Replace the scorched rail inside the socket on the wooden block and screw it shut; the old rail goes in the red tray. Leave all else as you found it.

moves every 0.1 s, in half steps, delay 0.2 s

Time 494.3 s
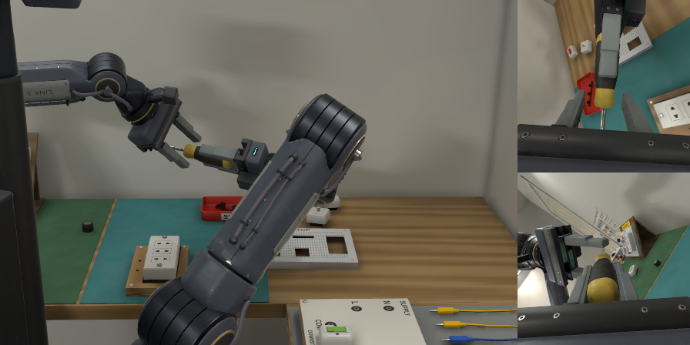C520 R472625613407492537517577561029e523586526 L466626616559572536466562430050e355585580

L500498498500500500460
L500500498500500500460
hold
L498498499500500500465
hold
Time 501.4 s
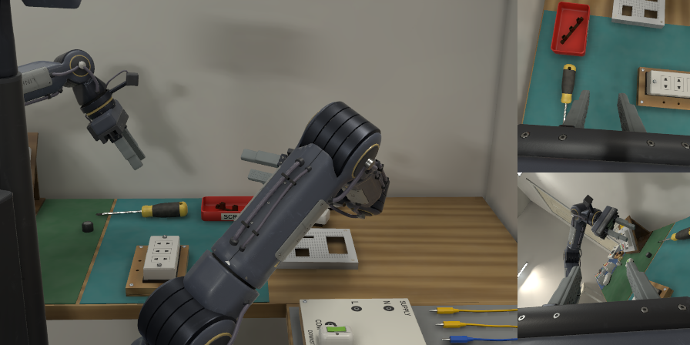C520 R493627605408491537517577561062e527588521 L437640641552585502504500400038e346600591

hold
hold
hold
hold
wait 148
done
